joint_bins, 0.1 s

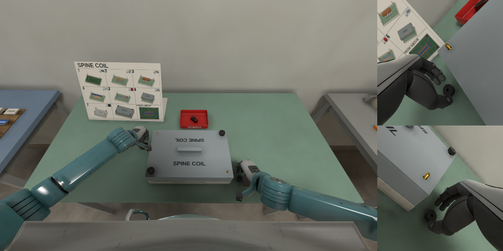R joints 12 54 -66 122 -8 -65 80, 304 -220 37, 0 -1 -100, 100 -1 0, 35, tips 15 22 124, 24 72 125, 6 72 126. L joints 21 33 -44 94 10 -58 47, 467 212 36, 0 1 -100, -100 1 0, 35, tips 15 -22 124, 24 -72 125, 7 -72 125. Torso joints 459. Base. Head 0 53. Camera 101 0 667, 60 0 -80, 0 -100 0

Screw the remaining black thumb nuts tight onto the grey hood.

127 127 128 124 126 132 129 94 128 128 128 128 128 128 128 128 128 127 127 128 124 127 131 128 94 128 128 128 128 128 128 128 128 128 128 128 128 128 128 128
